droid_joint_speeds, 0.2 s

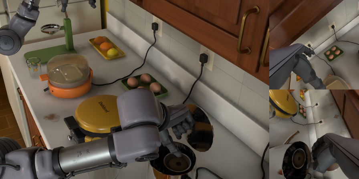R joints 43 52 56 -108 74 96, 614 -560 1161, 39 -25 -88, 66 75 8, 28, tips 15 17 124, 23 76 126, 5 44 74, -11 40 66, -27 38 59. L joints 61 -22 91 -22 -115 -1, 608 135 1291, 0 0 -100, -100 0 0, 96, tips 15 12 123, 26 -105 124, 5 -106 125, -16 -106 122, -40 -102 103. Torso joints 695. Base. Camera 240 -1052 1711, 38 75 -54, 89 -45 0

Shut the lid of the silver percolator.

[0.19, 0.01, 0.25, 0.08, 0.11, -0.16, 0.67, 0.000, 0.000, 0.000, 0.000, 0.000, 0.000, 0.000, 0.000, 0.000, 0.000, 0.000, 0.000, 0.000, 0.000, 0.000, 0.00, 0.00, 0.00, 0.00, 0.00, 0.00, 0.00, 0.000, 0.000, 0.000, 0.000, 0.000, 0.000, 0.000, 0.000, 0.000, 0.000, 0.000, 0.000, 0.000, 0.000, 0.000, 0.000, 0.000, 0.000, 0.00]
